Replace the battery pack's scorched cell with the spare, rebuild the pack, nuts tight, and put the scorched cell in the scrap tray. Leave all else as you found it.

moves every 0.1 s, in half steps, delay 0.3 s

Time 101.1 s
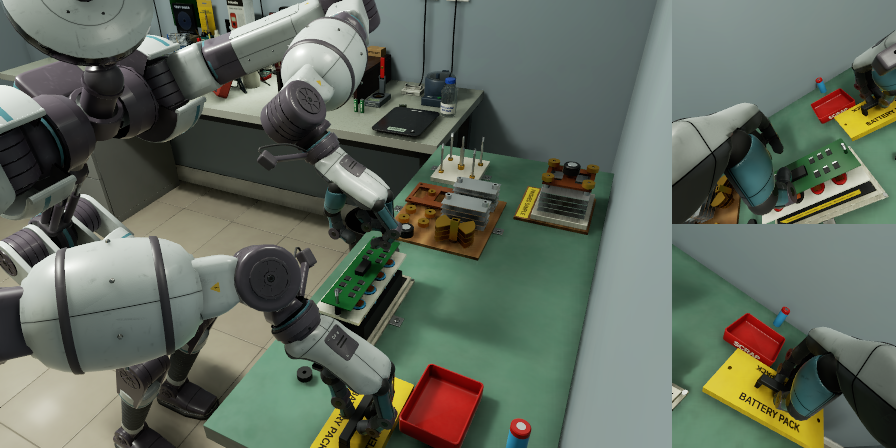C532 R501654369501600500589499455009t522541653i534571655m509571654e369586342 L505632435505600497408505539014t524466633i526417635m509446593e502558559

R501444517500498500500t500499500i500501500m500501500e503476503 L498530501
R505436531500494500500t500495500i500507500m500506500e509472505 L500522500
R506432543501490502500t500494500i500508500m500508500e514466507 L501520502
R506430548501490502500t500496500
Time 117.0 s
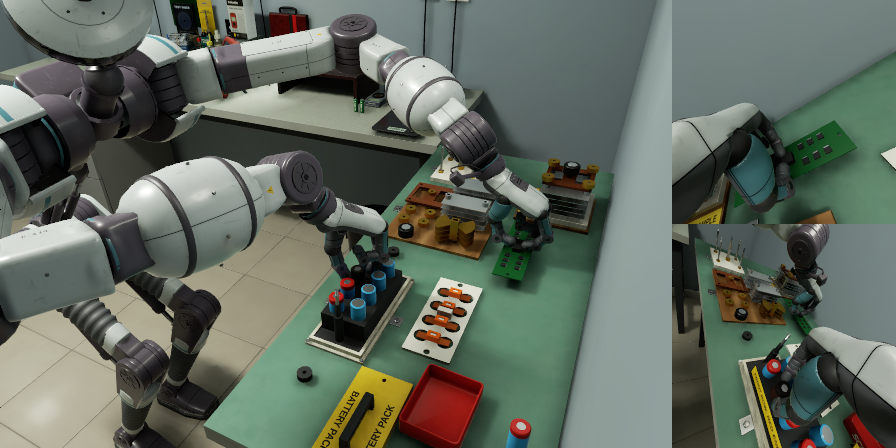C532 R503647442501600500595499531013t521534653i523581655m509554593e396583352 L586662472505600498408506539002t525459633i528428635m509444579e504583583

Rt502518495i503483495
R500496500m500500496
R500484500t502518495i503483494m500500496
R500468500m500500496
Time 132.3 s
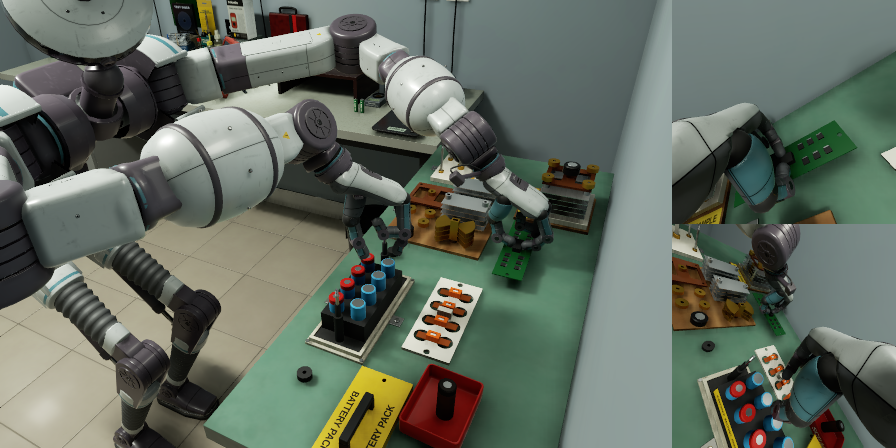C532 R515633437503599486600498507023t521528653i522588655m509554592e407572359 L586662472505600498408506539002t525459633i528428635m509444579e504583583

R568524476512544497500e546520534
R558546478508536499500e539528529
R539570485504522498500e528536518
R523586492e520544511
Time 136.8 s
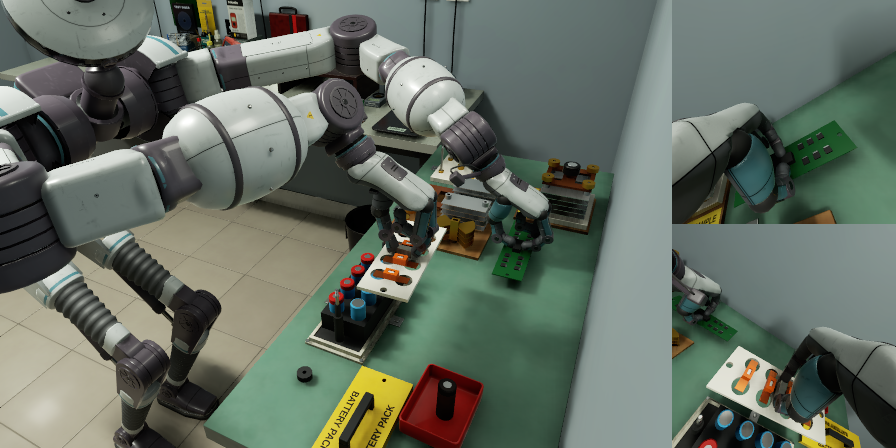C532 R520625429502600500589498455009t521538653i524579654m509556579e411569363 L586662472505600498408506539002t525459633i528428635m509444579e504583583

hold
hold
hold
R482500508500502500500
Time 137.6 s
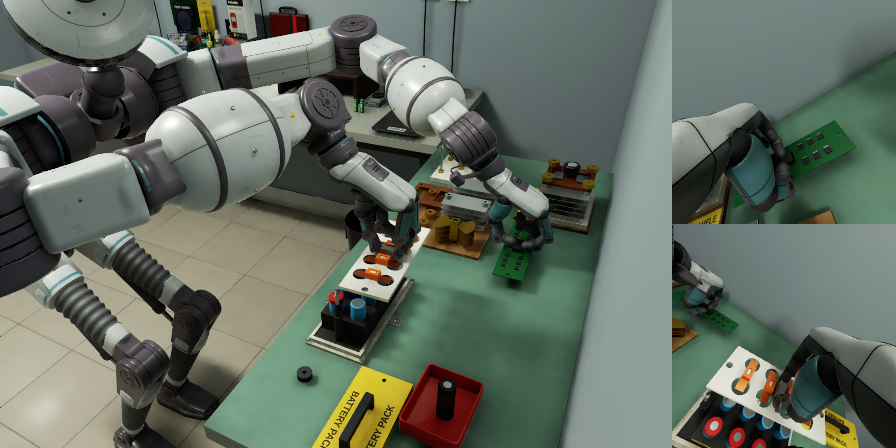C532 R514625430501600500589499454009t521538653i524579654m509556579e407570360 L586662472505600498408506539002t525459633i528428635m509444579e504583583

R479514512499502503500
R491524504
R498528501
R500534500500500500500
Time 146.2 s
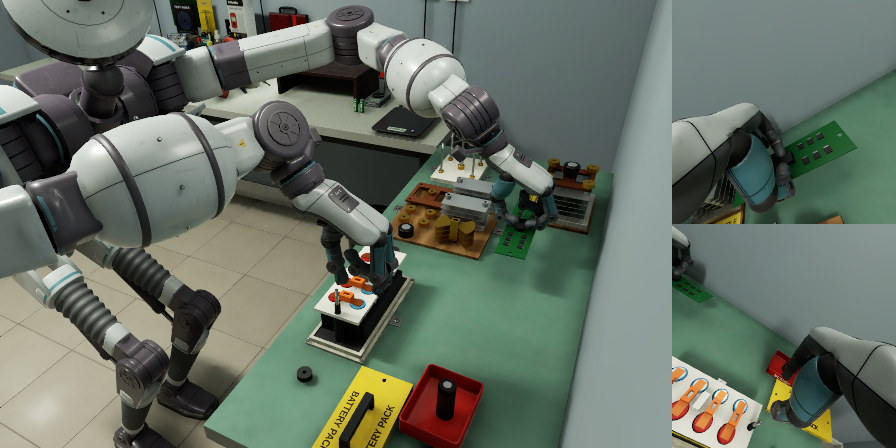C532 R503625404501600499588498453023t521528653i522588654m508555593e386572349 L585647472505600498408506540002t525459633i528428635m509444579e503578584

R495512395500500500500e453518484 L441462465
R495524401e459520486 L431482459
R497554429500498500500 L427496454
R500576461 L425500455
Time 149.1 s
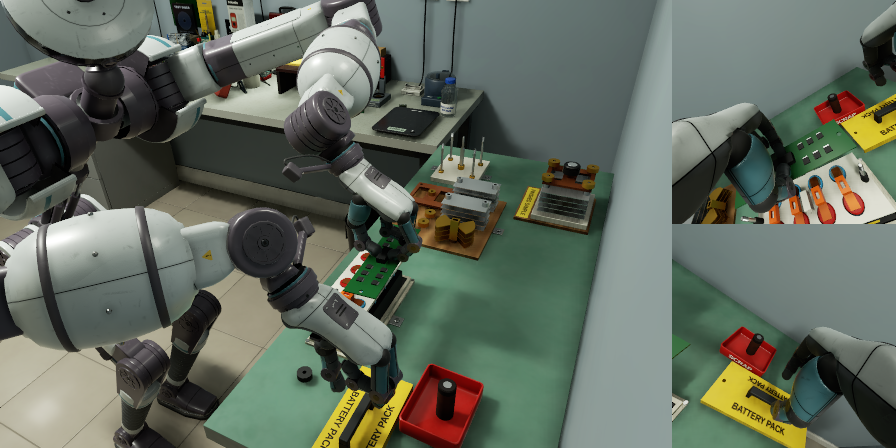C532 R502641369501600499589499455023t521528653i522588654m508555593e368584342 L515634430504600498408505540003t525460634i528428635m509444579e503560556

Rt500474496i507523496m502567533
Ri507513497m503541509 Lt500493497
Ri504504499m502520500
hold
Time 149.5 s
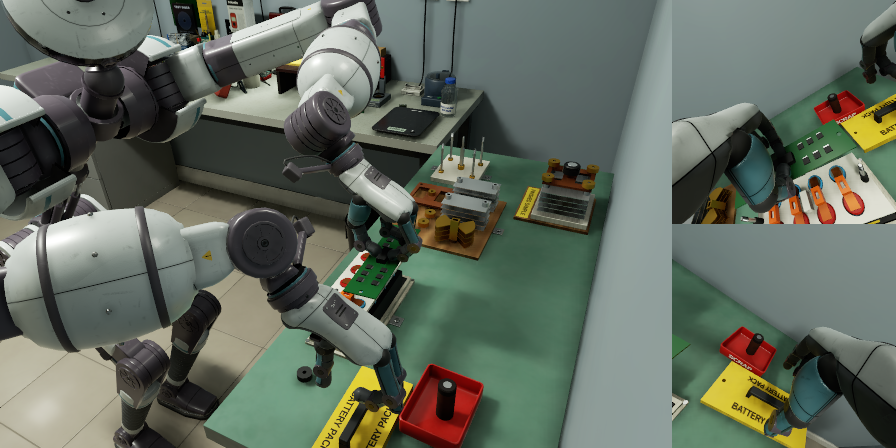C532 R502641369501600499589499455081t521499655i527617656m506584645e368584342 L515634430504600498408505540003t525460634i528428635m509444579e503560556

hold
hold
hold
hold
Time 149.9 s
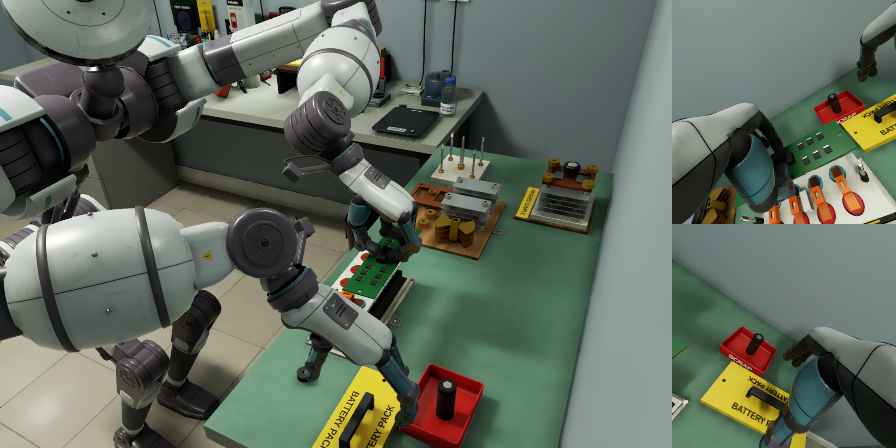C532 R502641369501600499589499455119t521486652i533629654m509629655e368584342 L515634430504600498408505540003t525459633i528428635m509444579e503560556

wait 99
Lt502493497
hold
Li500506497
hold
hold
hold
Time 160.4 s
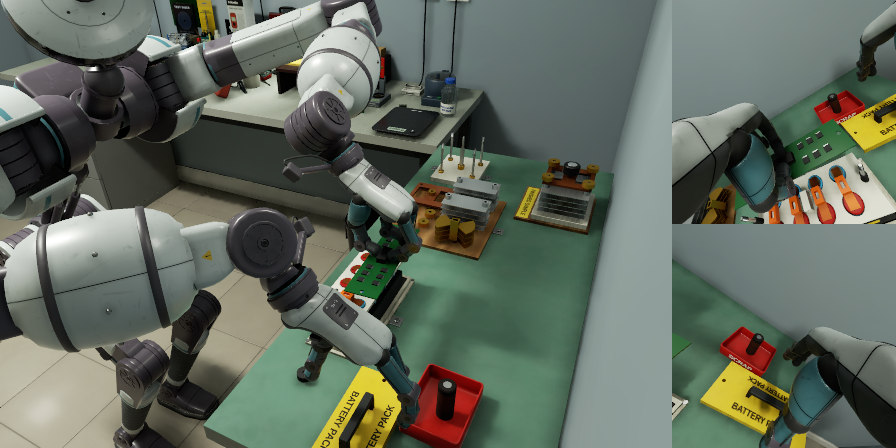C532 R502641369501600499589499455119t521486652i534629654m509630655e368584342 L515634430504600498408505540003t526459633i528428635m509444579e503560556

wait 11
Lt500493498i501507497
hold
hold
hold
hold
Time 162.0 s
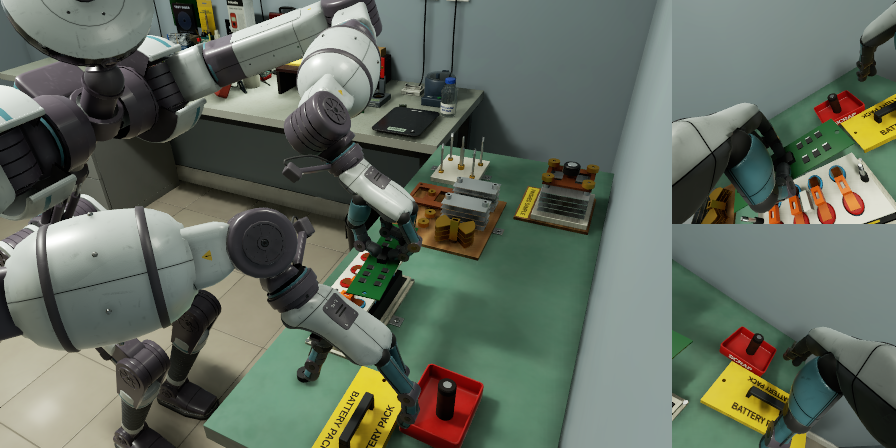C532 R502641369501600499589499455119t521486652i534629654m509630655e368584342 L515634430504600498408505540003t526459633i527428635m509444579e503560556

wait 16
Rt500503501 L498500501
Rt500509502i500496501m500497500 L488502508503502501500
Rt500513502i500493501m500493500 L473502514t499494497
Rt500513501i500490501m500490500 L464504518505502502500
Rt500511500i500490500m500489500 L464504518505504502500
Rt500509500i500490500m500489500 L472506515505502502500e498494501
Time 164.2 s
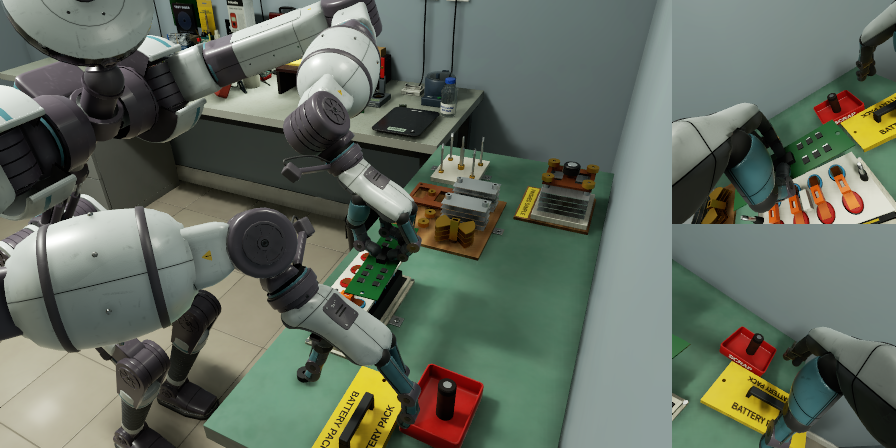C532 R502641369501600499589499455119t521489652i534628654m509629655e368584342 L514634431504600498408504540002t525459633i527428635m509444579e503560556

Rt500509500i500490500m500489500 L481508511503502503500e498494501
Rt500510500i500490500m500489500 L489506505
Rt500510500i500490500m500489500
Rt500509500i500490500m500489500
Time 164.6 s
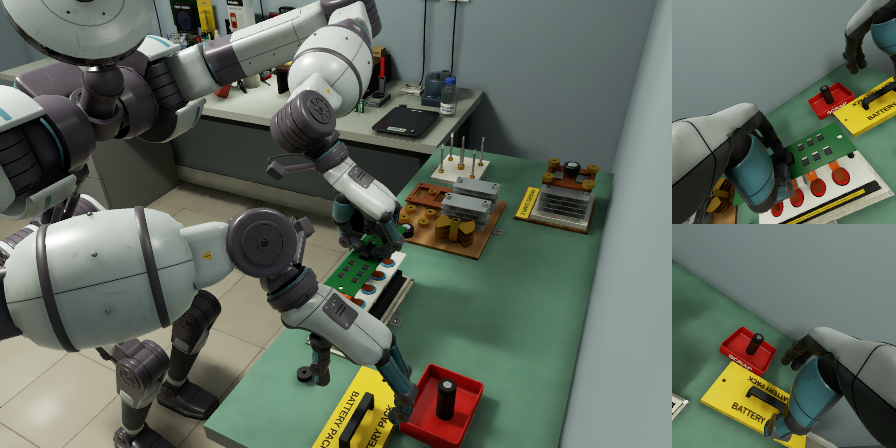C532 R501641369501600499589499455091t521505654i533615655m509616655e368584342 L507635435503600501409502542002t524459633i527428635m509444579e503560558

Rt500508500i500490500m500489500
Rt500508500i500490500m500489500
Rt500508500i500489500m500489500
Rt500509500i500489500m500489500
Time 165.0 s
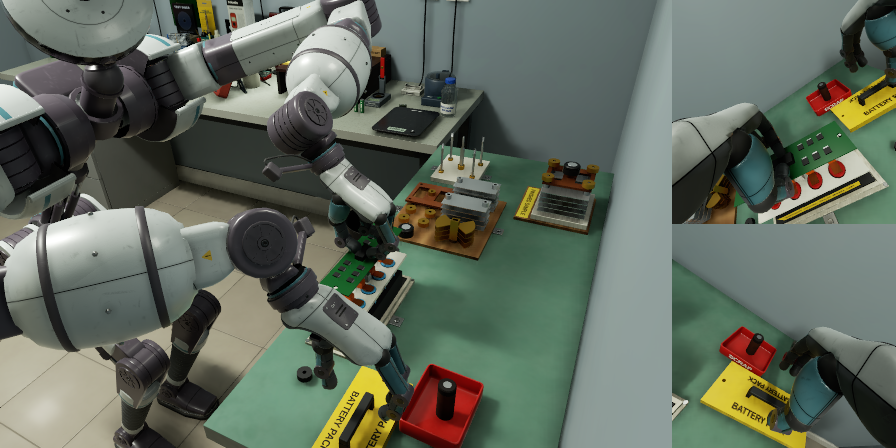C532 R502641369501600499589499455066t521516654i533602655m509602655e368583342 L506636435502600502409501542002t524459633i527428635m509444579e503559558

Rt500510500i500493500m500495500
Rt500504500i500493500m500495500
Rt500504500m500496500
Rt500502499i500497499m500498499
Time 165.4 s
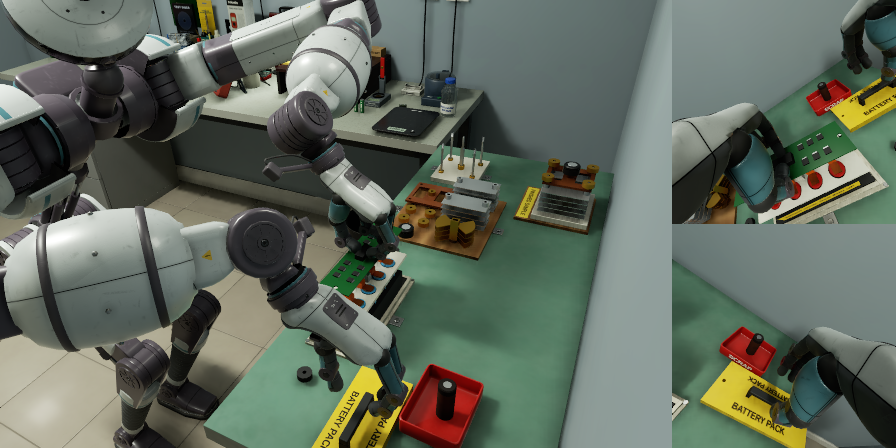C532 R502641369501600499589499455042t521526654i533589655m509588655e368583342 L506636435502600502409501542002t524459633i527428635m509444579e503559558

Rm500499500 L500500500499498498500
Rt500502500m500499500 L497498499496496495500
L494498501491494495500
L496500500494496496500
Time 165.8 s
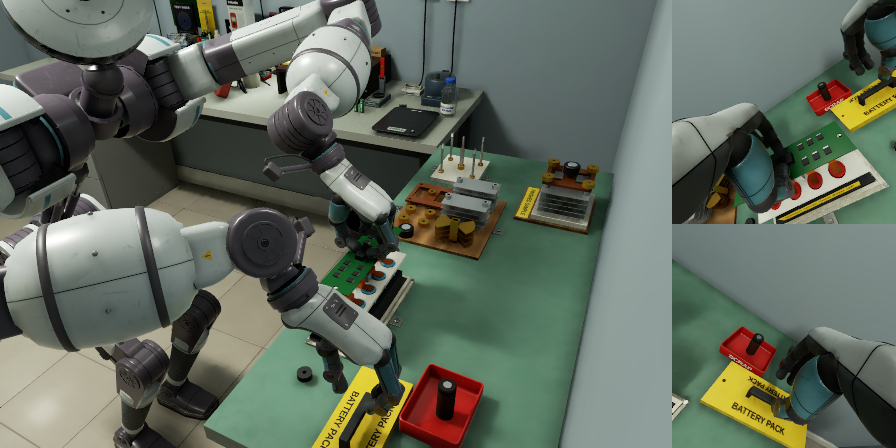C532 R502641369501600499589499455030t521532654i533582655m509583654e368583342 L506636435502600502409501542002t524459633i527428635m509444579e503559558

L498502501
L502504499
L502504499
L500502500
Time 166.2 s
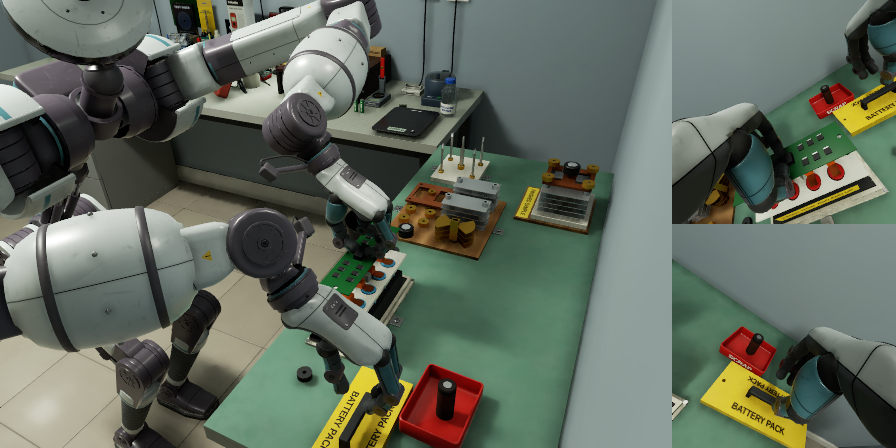C532 R502641369501600499589499455028t521534654i533582654m509582654e368583342 L505636435505600498408505539002t524459633i527428635m509444579e503560558

L496502502
L498502501
L502502499
L502504499
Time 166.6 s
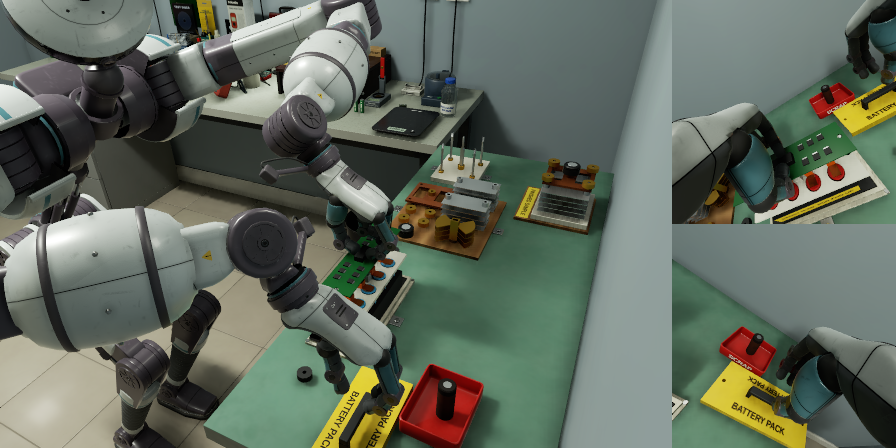C532 R502641369501600499589499455028t521534654i533582654m509582654e368583342 L505637435505600498408505539002t524459633i527428635m509444579e503560558

hold
hold
hold
L498502501
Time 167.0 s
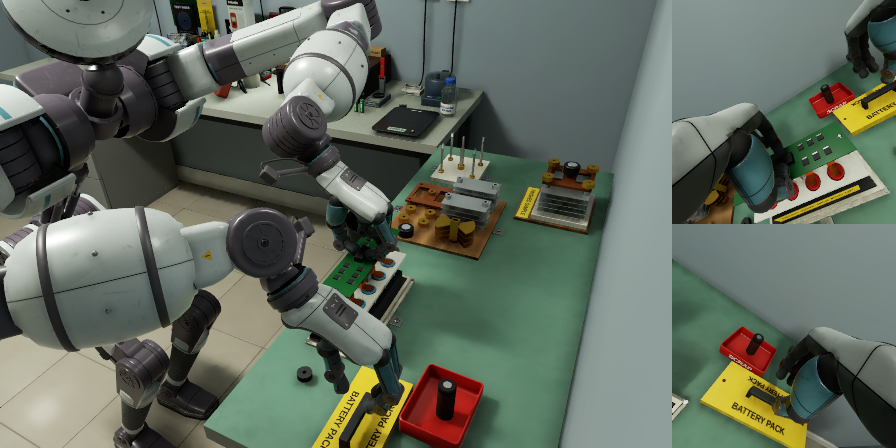C532 R502641369501600499589499455028t521534654i533582654m509582654e368583342 L505637435505600498408505539002t524459633i527428635m509444579e503560558

L498506501
L500510500
L502510499
L502508499
L501506502
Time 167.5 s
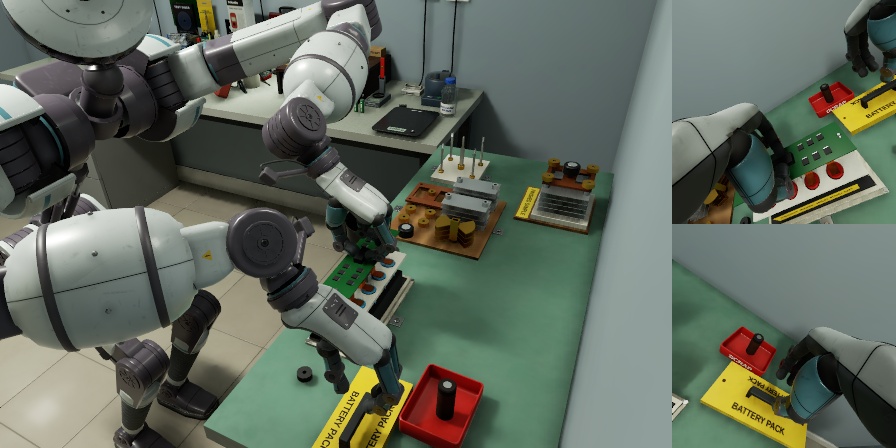C532 R502641369501600499589499455028t521534654i533582654m509582654e368583342 L505638435505600498408505539002t524459633i527428635m509444579e503561558

L499502503
L496502502
hold
L497502497
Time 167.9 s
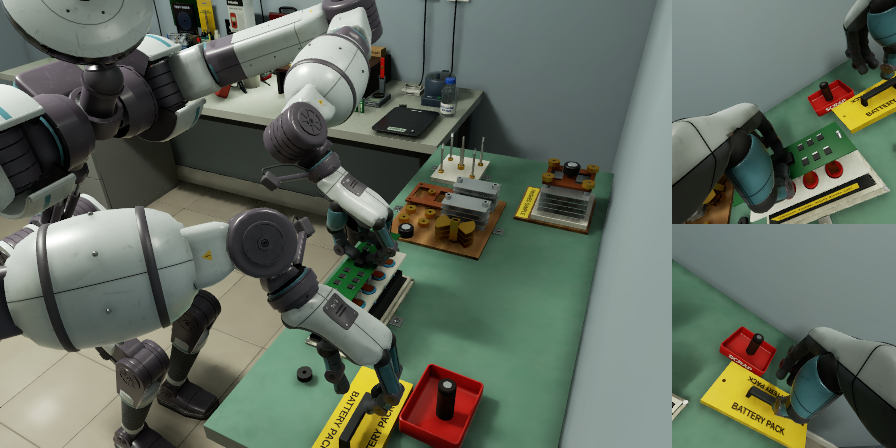C532 R502641369501600499589499455028t521534654i533582654m509582654e368583342 L505640435505600498408505539002t524459633i527428635m509444579e504562558

L498502496e499494498
L499502498
L503504501t502494498i502508495
L501508502
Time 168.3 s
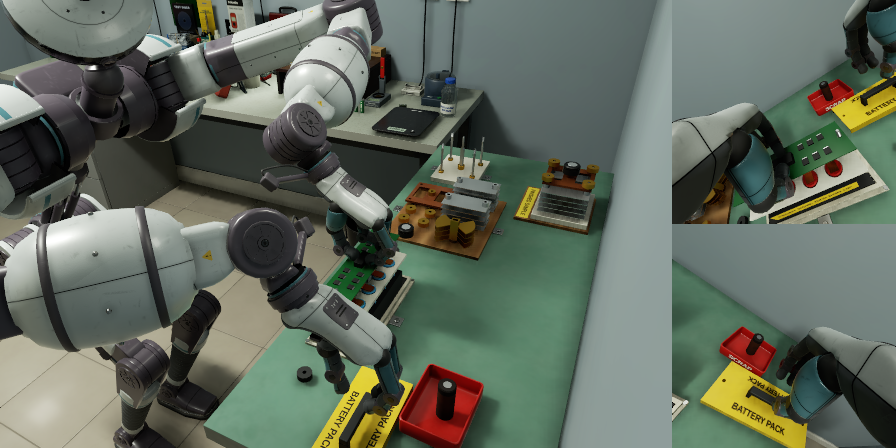C532 R502641369501600499589499455028t521534654i533582654m509582654e368583342 L505640435505600498408505539002t524459633i527428635m509444579e504562558

L501512502
L500512500
L500510500
L500506500
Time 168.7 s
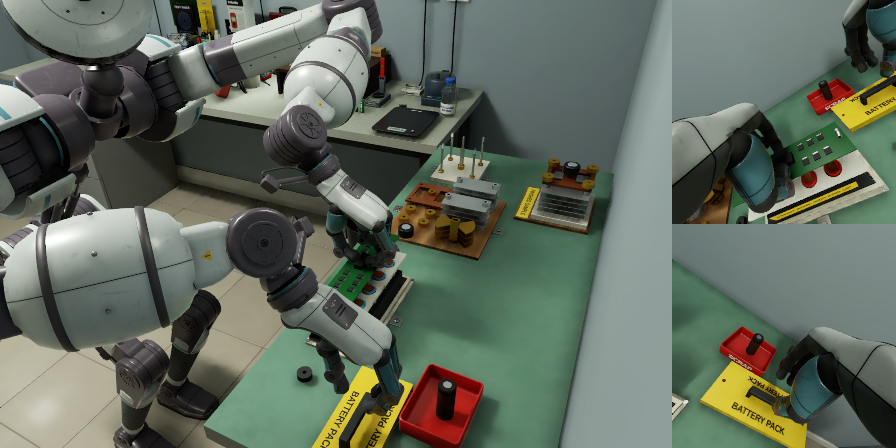C532 R501641369501600499589499455028t521534654i533582654m509582654e368583342 L505641435505600498408505539003t524459633i527428635m509444579e504562557

hold
L500504500
hold
L500506500
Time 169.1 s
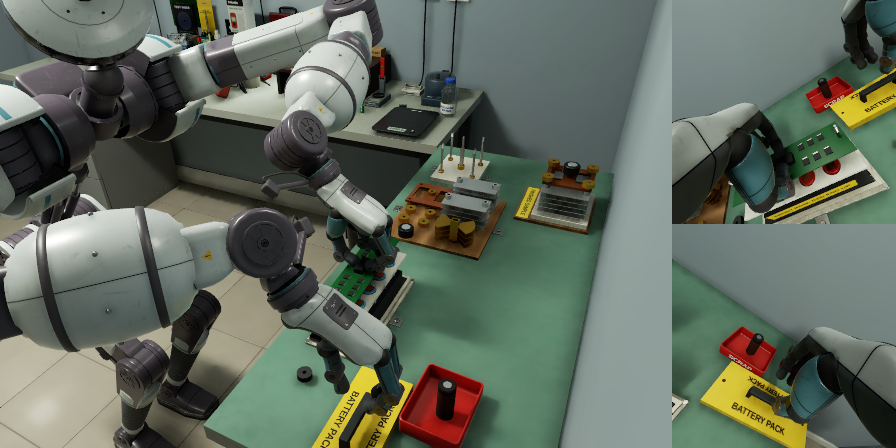C532 R502641369501600499589499455028t521534654i533582654m509582654e368583342 L505643435505600498408505539003t525459633i528428635m509444579e504563557

hold
hold
hold
R499514498
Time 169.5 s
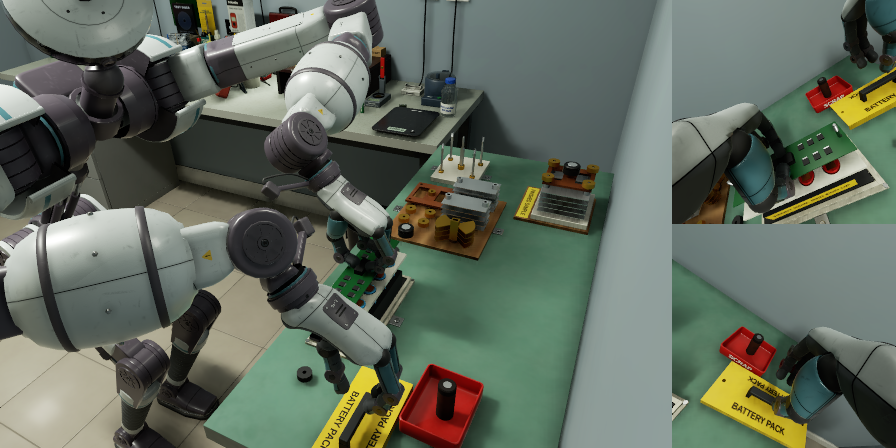C532 R502641369501600499589499455028t521534654i533582654m509582654e368583342 L505644435505600498408505539003t525459633i528428635m509444579e504564557

R499528498
R498538496e500506500
R499538498e500506500
R500536500
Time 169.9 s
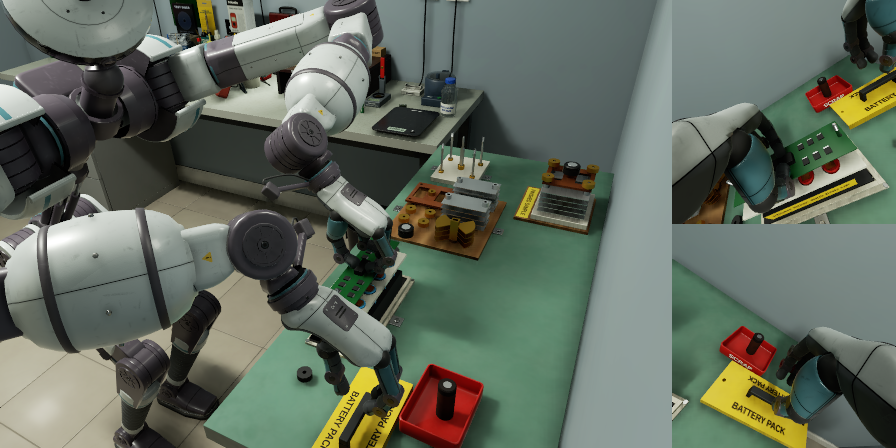C532 R501643369501600499589499455028t521534654i533582654m509582654e368584342 L505644435505600498408505539003t525459633i528428635m509444579e504564557

R500538500500498500500 L498502501
R502528499
R500522500
R500510500
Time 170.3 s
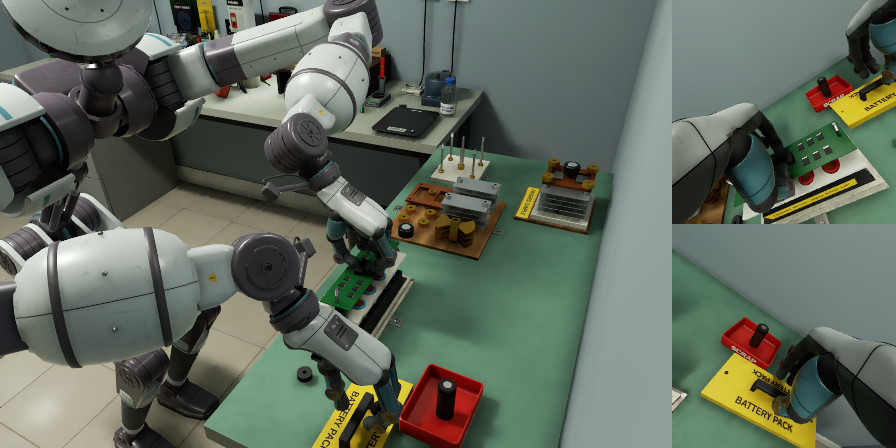C532 R501650368501600499589499455028t521534654i533582654m509582654e368586342 L505644435505600498408505539003t525459633i528428635m509444579e504564557

hold
hold
hold
Rt500504500i500498501m500497500 Lt500497499i500504498
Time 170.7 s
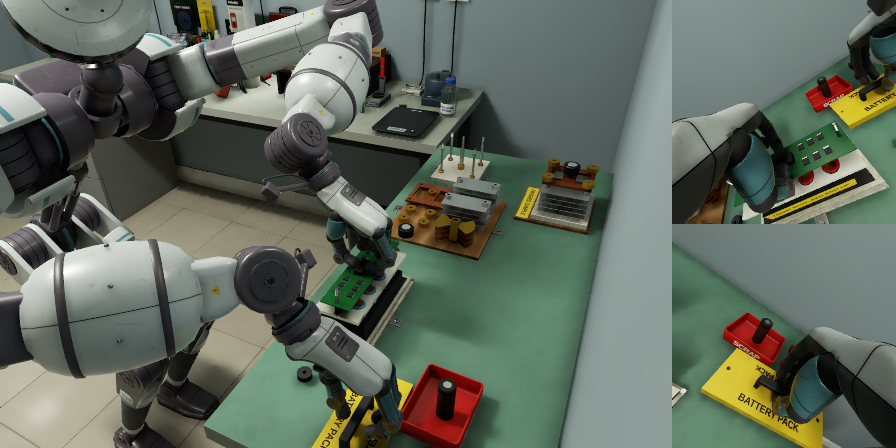C532 R502654368501600499589499455028t521534654i533582654m509582654e368588341 L505644435505600498408505539003t525459633i528428635m509444579e504564557

Rt500506500i500496501m500495500 Lt500499500i500501500
Rt500506500i500495500m500495500 Lt500501500i500499500
Rt500506500i500493500m500495500
Rt500500499i500493500m500495500 Lt500501500i500499500
Ri500494500m500495500 Lt500501500i500499500
Rt500498500i500493500m500495500 Lt501505500i500495500m500500501
